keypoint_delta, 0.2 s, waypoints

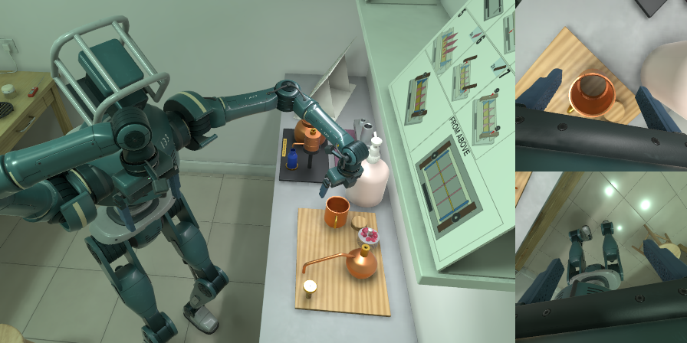R -225 630 567, 0 100 0, -66 0 -75, 110. L 257 972 959, -12 96 24, 90 0 44, 102. Base. Camera 1117, -1 68 73, 100 1 0

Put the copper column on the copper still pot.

R500500500 L505514480499499499500500497 B500500500
